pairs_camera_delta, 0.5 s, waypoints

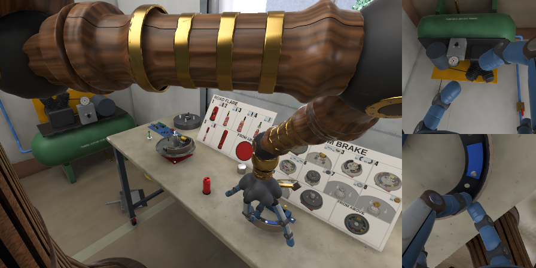R 186 282 726, 0 88 47, -78 29 -55, 0, tips 0 -8 178, 132 0 168, 0 10 178, -129 0 171. L -841 -351 1248, -20 55 81, -17 79 -58, 41, tips 0 31 163, 146 0 157, 0 -30 162, -145 0 159. Base. Camera 653, 0 -88 -47

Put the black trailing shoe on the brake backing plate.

R: position x=-60 y=-111 z=+43 rotation rx=-0.5 ry=+11.8 rz=+5.4 thumb thumb_x=+0 thumb_y=+33 thumb_z=-28 index index_x=-15 index_y=+0 index_z=+8 middle middle_x=+0 middle_y=-47 middle_z=-44 ring ring_x=-1 ring_y=+0 ring_z=+0 | L: position x=+0 y=-1 z=+1 grip=+1 thumb thumb_x=+0 thumb_y=+0 thumb_z=-1 index index_x=+0 index_y=+0 index_z=+0 middle middle_x=+0 middle_y=+0 middle_z=+0 ring ring_x=-1 ring_y=+0 ring_z=-1 | base forward=+0 left=+0 turn_left=+0.0
